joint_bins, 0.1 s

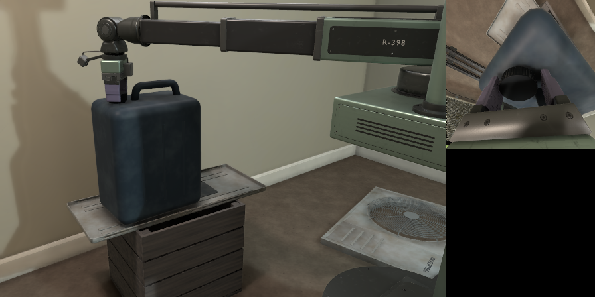R joints -33 208 208 0 -90 163, 737 439 760, 0 0 -100, 76 -65 0, 66. Torso joints 473. Camera -338 917 1006, 73 -60 -34, -63 -78 2

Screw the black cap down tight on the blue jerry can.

128 128 128 127 127 119 193 128
